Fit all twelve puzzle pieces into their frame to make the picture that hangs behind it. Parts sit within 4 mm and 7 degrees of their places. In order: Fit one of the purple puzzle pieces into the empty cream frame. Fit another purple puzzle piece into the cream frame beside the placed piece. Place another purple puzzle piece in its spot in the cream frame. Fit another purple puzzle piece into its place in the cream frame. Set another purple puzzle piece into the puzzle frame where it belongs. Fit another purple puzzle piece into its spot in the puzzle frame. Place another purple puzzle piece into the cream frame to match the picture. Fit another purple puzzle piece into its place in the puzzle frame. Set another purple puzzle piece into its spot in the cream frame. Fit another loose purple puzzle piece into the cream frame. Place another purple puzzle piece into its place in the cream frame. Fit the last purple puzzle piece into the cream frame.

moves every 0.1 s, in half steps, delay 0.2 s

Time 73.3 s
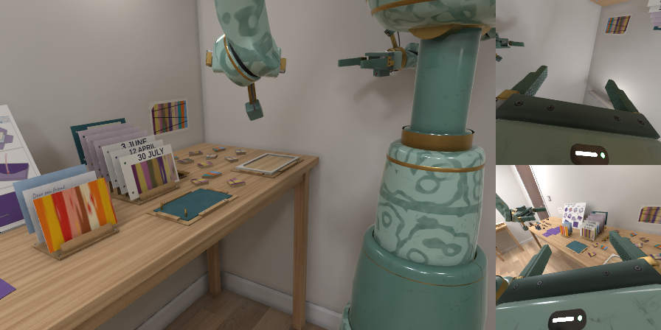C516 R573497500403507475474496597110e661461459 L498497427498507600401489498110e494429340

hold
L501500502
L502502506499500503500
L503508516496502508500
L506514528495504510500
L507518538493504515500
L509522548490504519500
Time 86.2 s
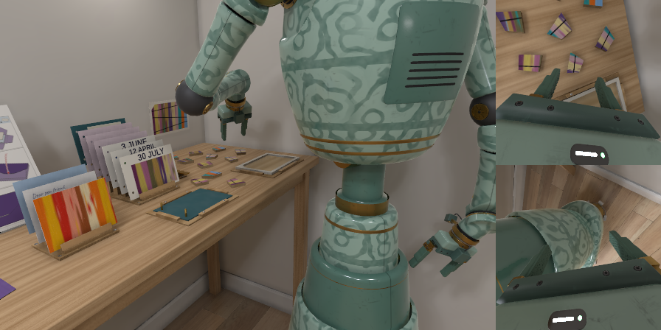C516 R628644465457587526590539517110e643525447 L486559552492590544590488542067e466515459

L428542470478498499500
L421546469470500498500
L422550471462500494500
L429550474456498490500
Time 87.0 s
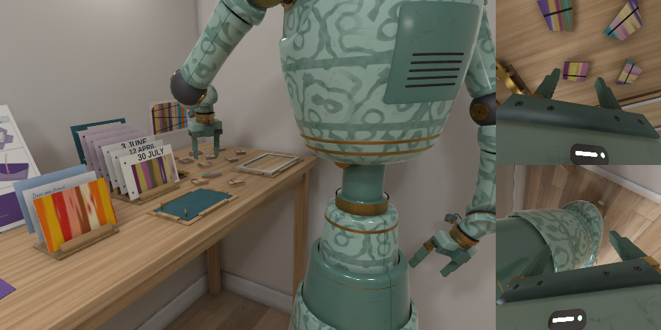C516 R628644465457587526590539517110e643525447 L460576542499600504589499545067e465508470

L500500500500500500500
hold
hold
hold
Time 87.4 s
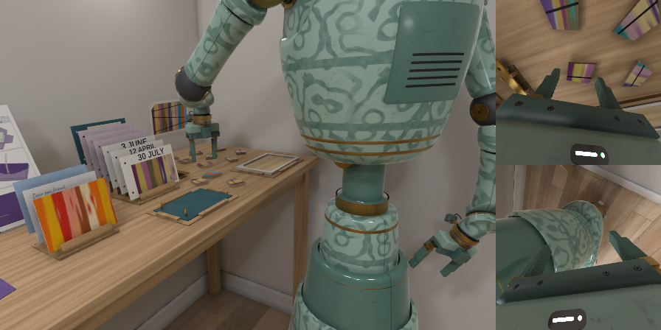C516 R628644465457587526590539517110e643525447 L459577542500600500589500545067e465507471

L500502500
L498506501
L499508503500502500500
L499510503
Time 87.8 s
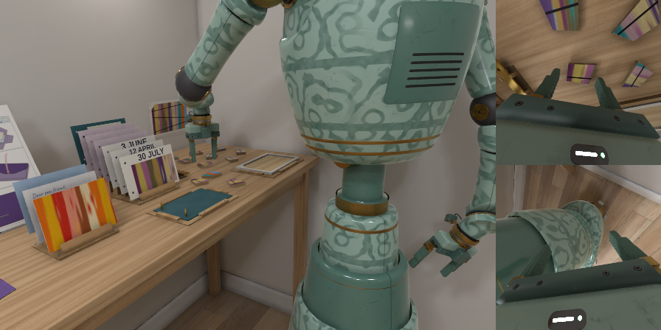C516 R628644465457587526590539517110e643525447 L459578542500600500589500545067e465507471

L499510503
L501510502
L500510500
L500510500
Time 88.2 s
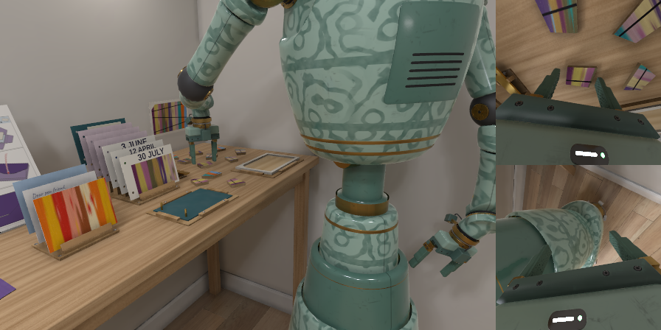C516 R628644465457587526590539517110e643525447 L459580543500600500590500544067e467507473

L502510499
L502512499
L499512498
L498510501
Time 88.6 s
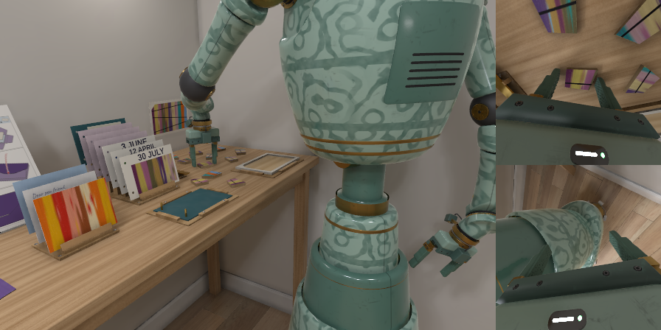C516 R628644465457587526590539517110e643525447 L459582543500600500590500544067e467508473

L500500500
hold
hold
hold
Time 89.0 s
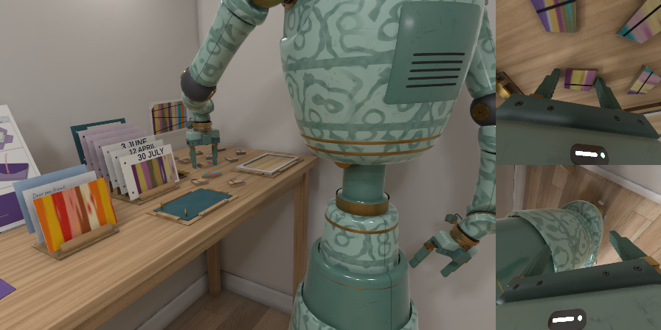C516 R628644465457587526590539517110e643525447 L460583543500600500590500544067e468508473

hold
hold
L497494499
L499490496
L499492498
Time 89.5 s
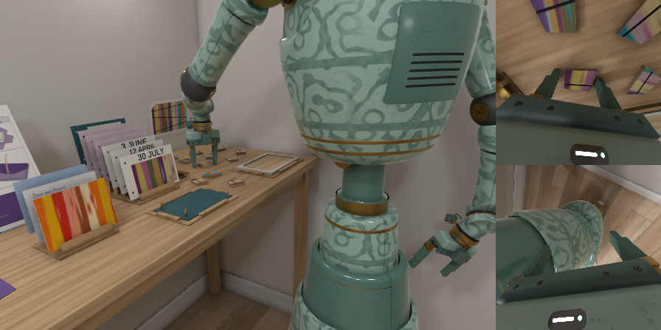C516 R628644465457587526590539517110e643525447 L460583543500600500590500544067e468508473

L500496500500498500478
hold
L502500499500500500500
hold
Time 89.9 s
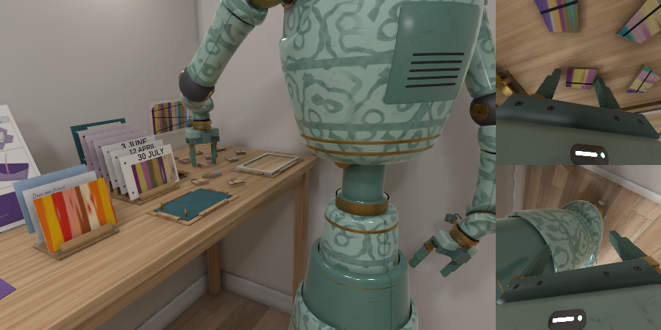C516 R628644465457587526590539517110e643525447 L459582542500600500589500545050e467508473

L500494500500500500494
L500472500
L502450499503500501500
L511448494510498505500
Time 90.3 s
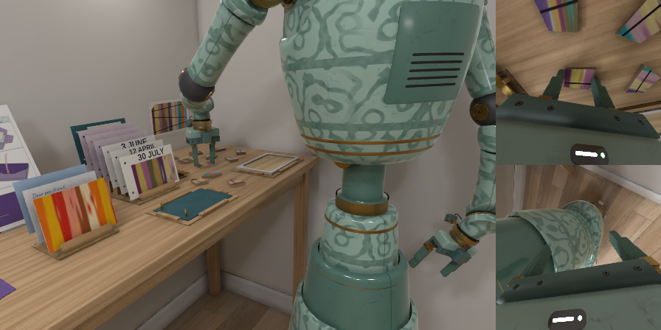C516 R628644465457587526590539517110e643525447 L459581542500600500589500545050e466508472

L526458489522494509500
L558468477533486509500
L591478463539480507500
L615488453538476499500
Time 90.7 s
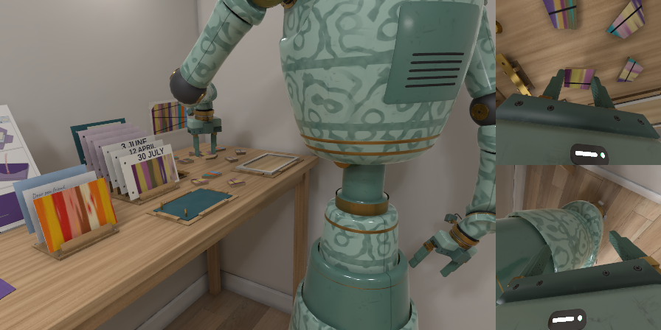C516 R628644465457587526590539517110e643525447 L462572541496600509588500547050e462509464

L626494449528472490500
L632502447509470482500
L631510449488472477500
L619522453470474481500
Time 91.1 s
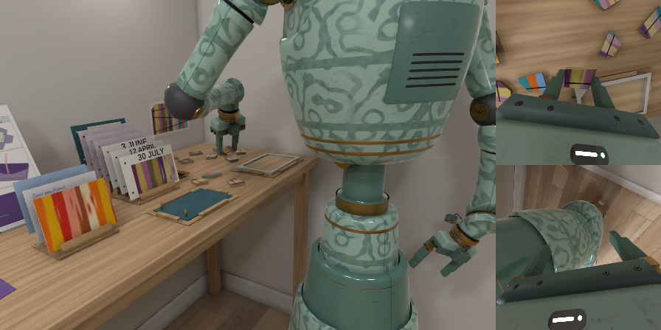C516 R628644465457587526590539517110e643525447 L484568532492594532579487560050e464517446

L604528459461476486500
L573526472462484494500
L540520486470492498500
L517512494483496500500
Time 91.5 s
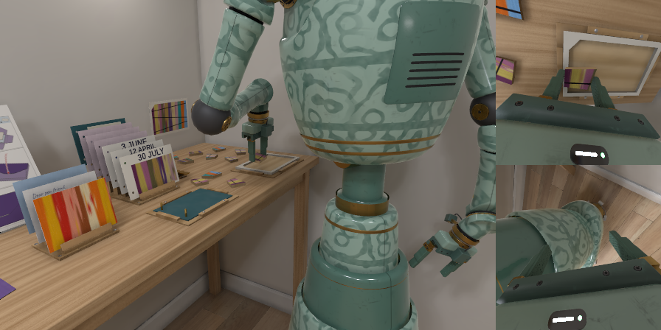C516 R628644465457587526590539517110e643525447 L512573521500599511562492578050e483526450

L503504497
hold
hold
hold
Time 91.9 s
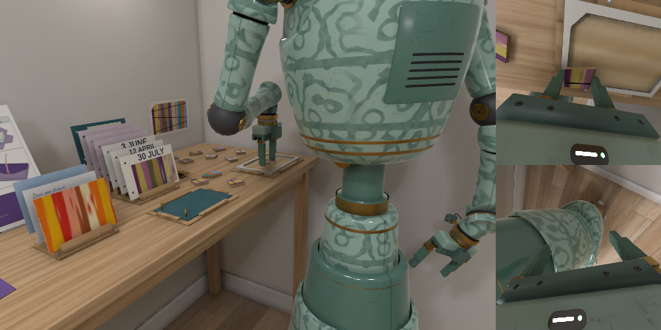C516 R628644465457587526590539517110e643525447 L515575520500600500560500580050e487527453

hold
L500500500
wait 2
L501504504500502500500
L504510505500504500500
L503510503
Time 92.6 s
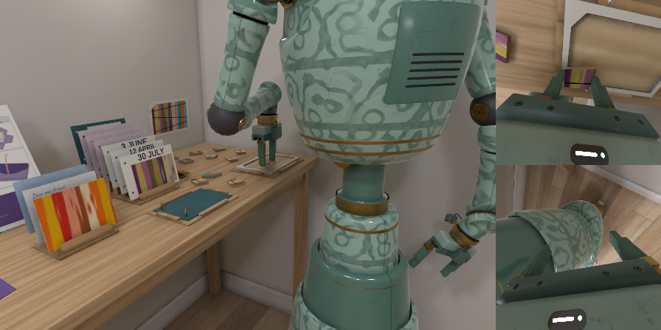C516 R628644465457587526590539517110e643525447 L515576520500600500560500580050e487527453

L500508500
L498512501
L499518498
L501512496
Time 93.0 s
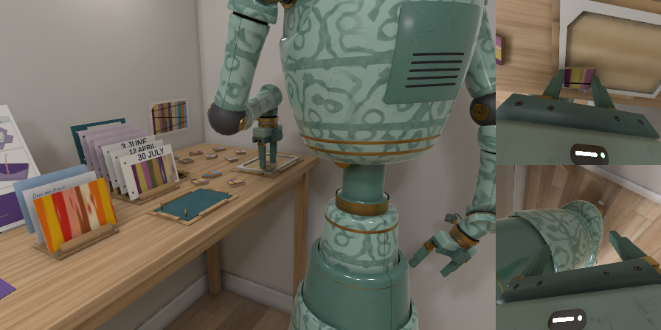C516 R628644465457587526590539517110e643525447 L516578520500600500561500579050e487527454

L501504491
L502500493
hold
hold
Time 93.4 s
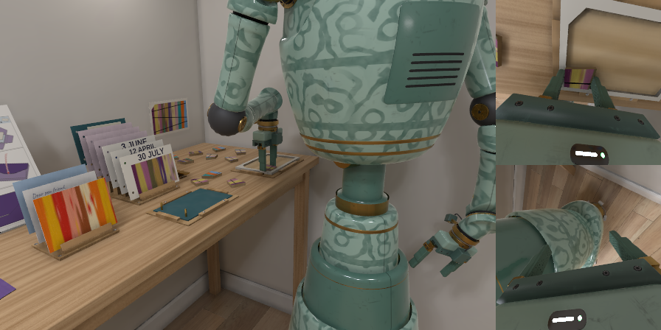C516 R628644465457587526590539517110e643525447 L516580519500600500561500579050e487527452

hold
L501500497500500500510
L501500497500500500509
hold
hold
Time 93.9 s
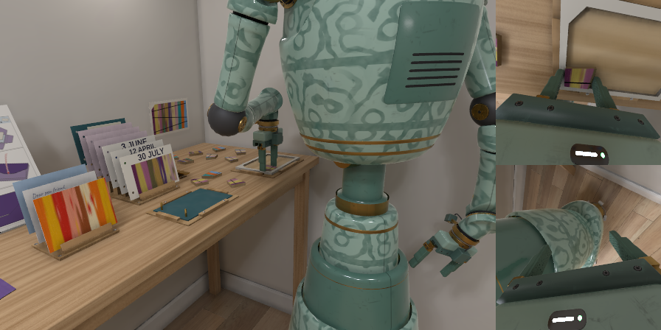C516 R628644465457587526590539517110e643525447 L516580519500600500561500579060e487527452

L498496501
L498482501
L497466497504502499500
L487466488516506498500
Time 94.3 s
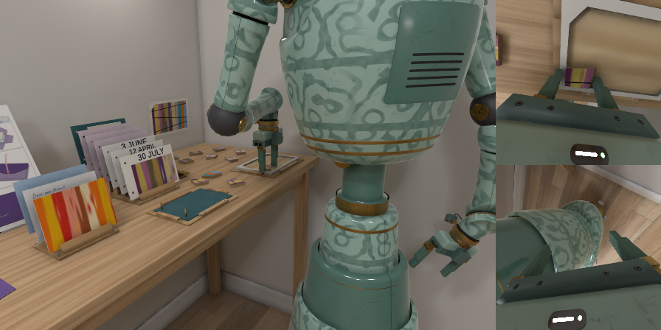C516 R628644465457587526590539517110e643525447 L516579519500600500561500579059e487527452

L474476473528510501500
L453486451531516504500
L438492433529524509500e410464396
L428498424515528512500e408450408
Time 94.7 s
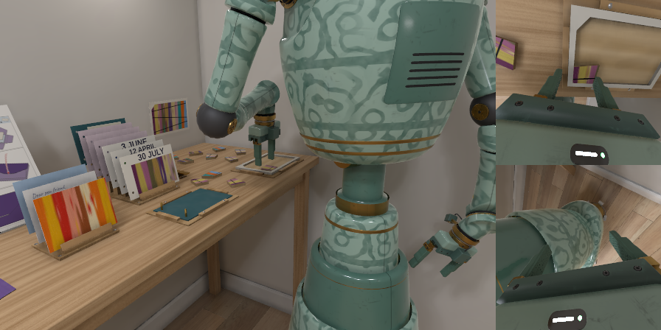C516 R628644465457587526590539517110e643525447 L510573513500599517567488573059e477526439

L426502422498528511500
L430512427479526507500
L439518435467524503500
L457520456468516499500
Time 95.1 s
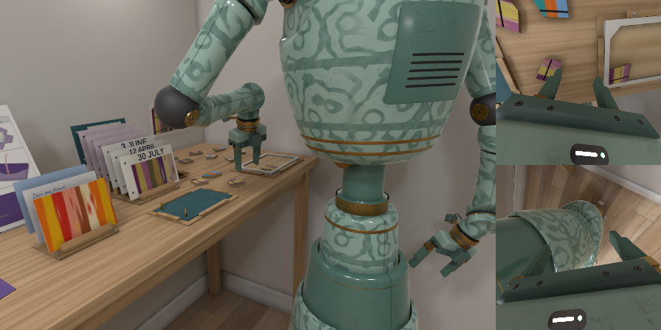C516 R628644465457587526590539517110e643525447 L495574497497598518581492558059e460514424

L474518475475508494500
L490510491483504495500
hold
L500500500
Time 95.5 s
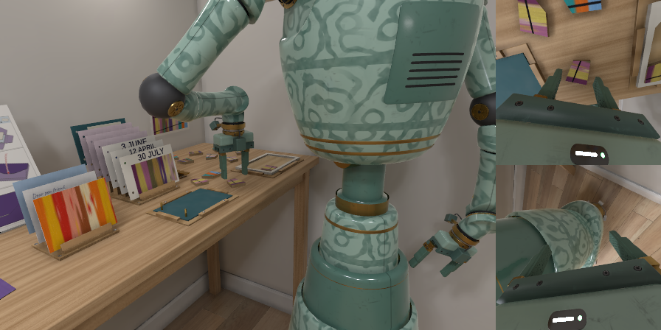C516 R628644465457587526590539517110e643525447 L488577490500600501586499551059e456511425

hold
hold
L500502500500500500497
L500506500
L500510500500502500500
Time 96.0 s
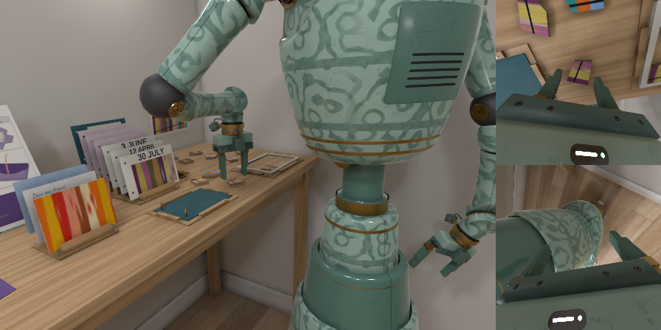C516 R628644465457587526590539517110e643525447 L488577490500600500586500551059e456511426

L502512499
L502512499
L500510500
L500510500
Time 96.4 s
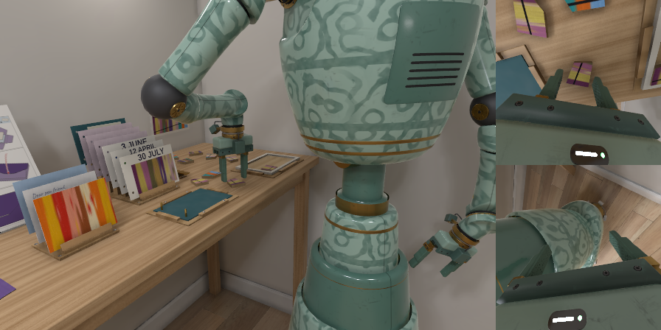C516 R628644465457587526590539517110e643525447 L488580490500600499587500550056e457512426

L500510500
L499512498
L499512498
L502510499
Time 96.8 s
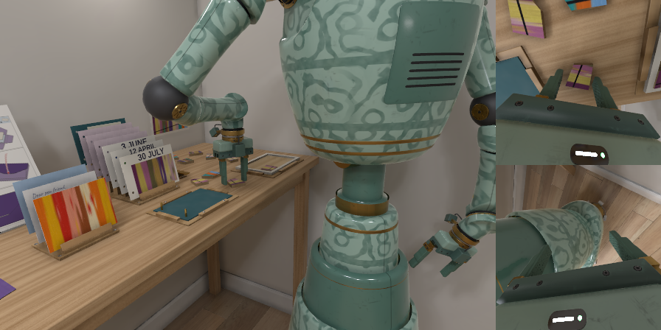C516 R628644465457587526590539517110e643525447 L488582490500600500587500550056e457513426

L500510500
L500510500
L500500500
hold
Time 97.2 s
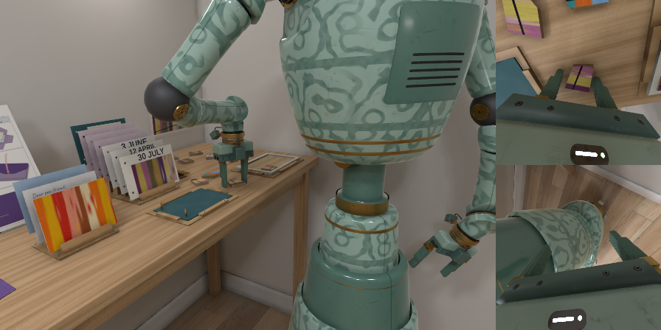C516 R628644465457587526590539517110e643525447 L488584490500600500587500550056e458513426

hold
hold
hold
hold
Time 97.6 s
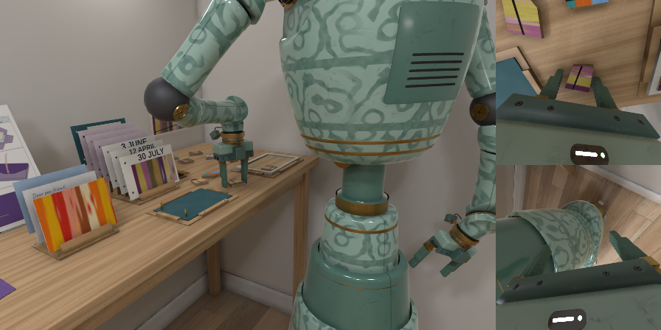C516 R628644465457587526590539517110e643525447 L488584490500600500587500550056e458513426

L498494501
L498490501
L498492501
L500496500500500500481
hold
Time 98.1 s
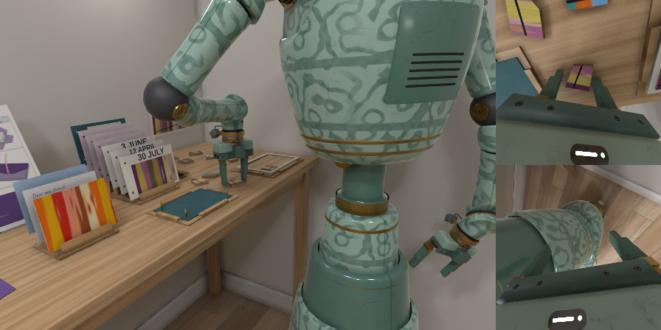C516 R628644465457587526590539517110e643525447 L488582490500600500587500550056e457513426

hold
hold
L500496500
L500476500500500500494
L501456502503502501500
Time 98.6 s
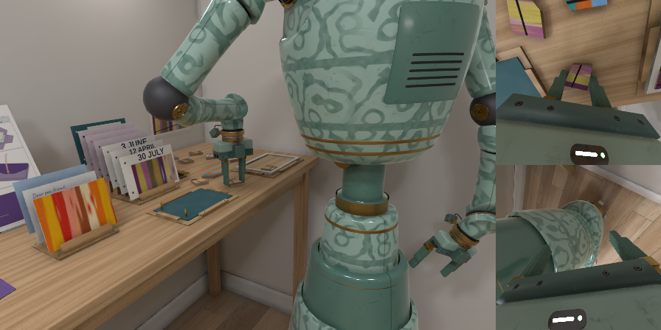C516 R628644465457587526590539517110e643525447 L488582490500600500587500550042e457513426

L503454508512506504500
L508460516520514508500
L519474536529532511500
L530484555535550515500
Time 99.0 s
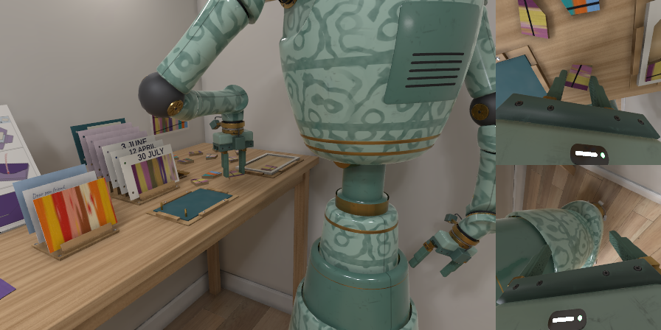C516 R628644465457587526590539517110e643525447 L488574491498600506588499547042e455510425

L539492569532562518500
L543496578523570517500
L543500580503572514500
L543504580485570512500
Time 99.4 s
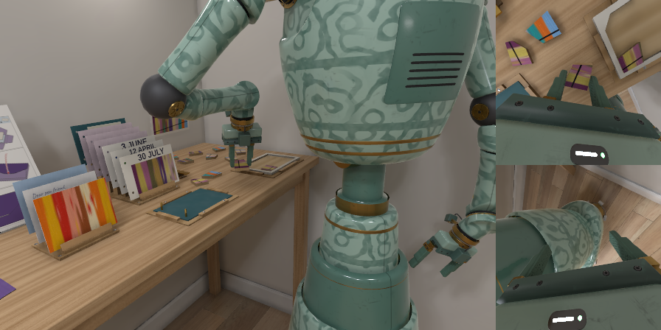C516 R628644465457587526590539517110e643525447 L495571504494595529599503510042e457513430

L539512575469566509500
L533518565460558508500
L524516543463540503500
L512512523472522499500
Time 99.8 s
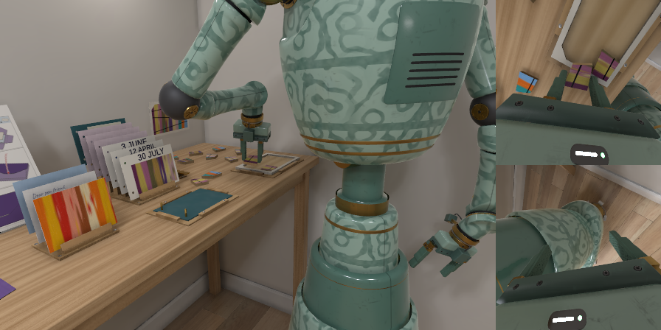C516 R628644465457587526590539517110e643525447 L504573520499598517591508459042e464515454

L505508509485508499500
hold
hold
hold
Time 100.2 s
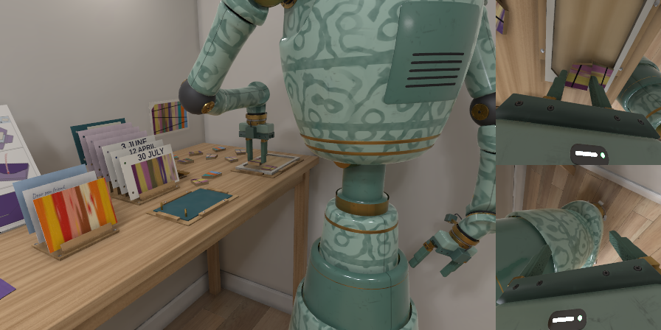C516 R628644465457587526590539517110e643525447 L507575525500600500584500446042e469515463

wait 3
L500506500500496500500
L503514501500494500500
L503518501500494500500
L502516499
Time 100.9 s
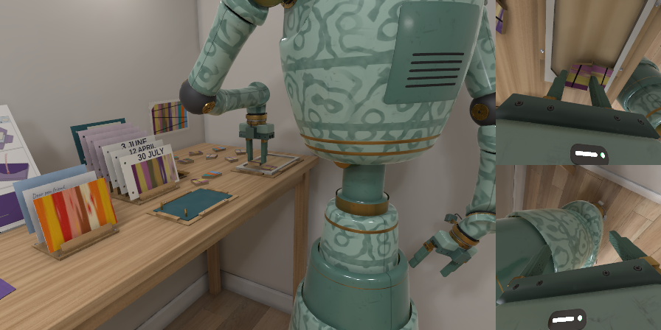C516 R628644465457587526590539517110e643525447 L506576525500600500585500447042e469515463

L502508495
L503502490
hold
hold
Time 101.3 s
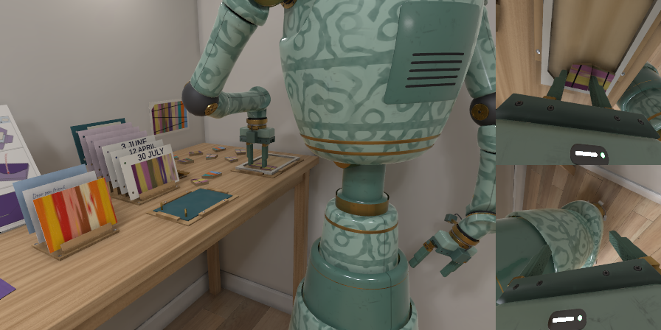C516 R628644465457587526590539517110e643525447 L507579524500600500586500449042e470516462

L501500497
hold
hold
L501500497500500500510
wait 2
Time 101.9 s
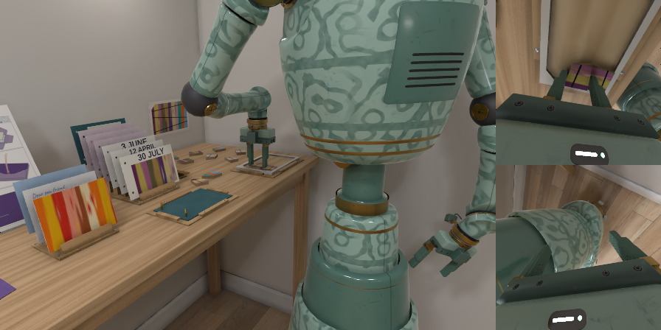C516 R628644465457587526590539517110e643525447 L507579524500600500586500449042e470516462

hold
L500488500
L500470500503500501500
L490464495511502500517
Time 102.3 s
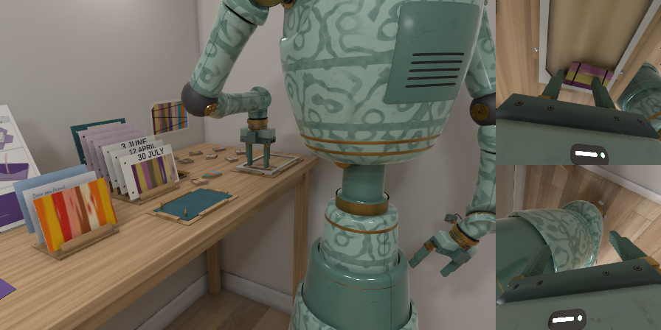C516 R628644465457587526590539517110e643525447 L507579524500600500586500449052e469516462

L474468486524504502500
L451478471536506504500
L427488456540508511500
L410494445534512518500
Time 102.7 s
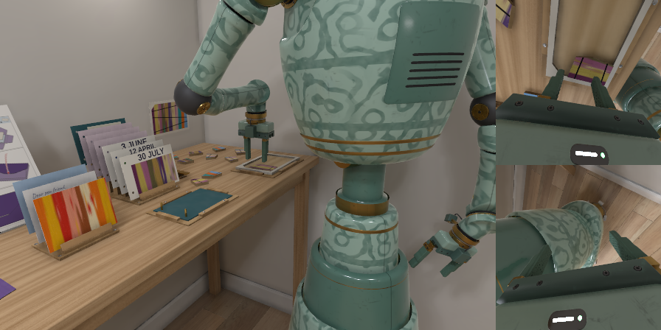C516 R628644465457587526590539517110e643525447 L504572522499599513585508448052e461514452

L405496440522512520500
L402500439503512516500
L400506440482512510500
L403514441467512503500
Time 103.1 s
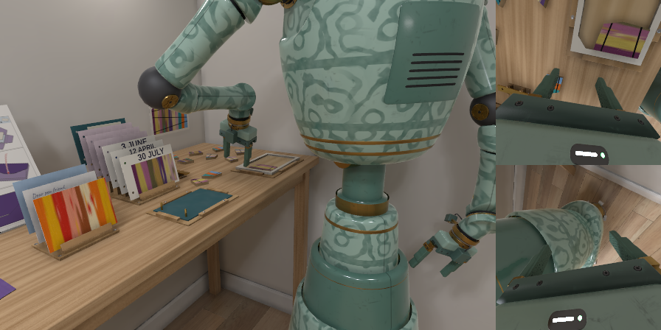C516 R628644465457587526590539517110e643525447 L484571510489594533578529445069e448503432

L409522447459510493500
L430524459463508486500
L457520475471506483500
L481514488480502486500
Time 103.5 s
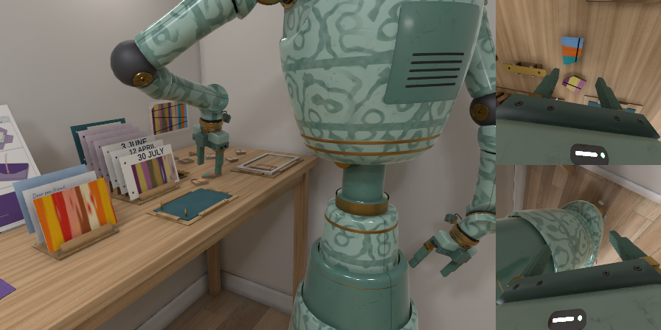C516 R628644465457587526590539517110e643525447 L464575498492599512573514433069e441493430

L494506496
hold
hold
hold
